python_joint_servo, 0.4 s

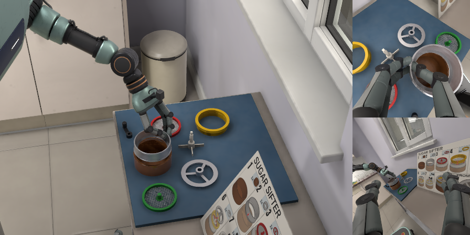R joints -4 24 77 115 -75 4, 451 -189 245, 34 94 -7, 88 -34 -34, 126, tips 0 -75 146, 12 74 147, -12 74 147. L joints -28 33 99 56 -37 48, 378 331 96, 53 -30 -79, -50 -86 -1, 0, tips 0 6 144, 12 -5 145, -12 -7 146. Torso joints 836. Camera 648 -853 1266, -14 72 -67, 98 19 0
right.servo_j([-0.076, 0.419, 1.341, 2.008, -1.310, 0.070])
right.gripper.move(0.126)
right.move_thumb(0.000, -0.075, 0.146)
right.move_index(0.012, 0.074, 0.147)
right.move_middle(-0.012, 0.074, 0.147)
left.servo_j([-0.497, 0.569, 1.719, 0.973, -0.637, 0.843])
left.gripper.move(0.000)
left.move_thumb(0.000, 0.006, 0.144)
left.move_index(0.012, -0.005, 0.145)
left.move_middle(-0.012, -0.007, 0.146)
torso.move(0.836)

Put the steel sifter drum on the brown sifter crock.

right.servo_j([-0.076, 0.419, 1.340, 2.009, -1.310, 0.069])
left.servo_j([-0.469, 0.531, 1.658, 0.994, -0.633, 0.776])
left.move_thumb(0.000, -0.016, 0.131)
left.move_index(0.012, 0.012, 0.137)
left.move_middle(-0.012, 0.014, 0.135)
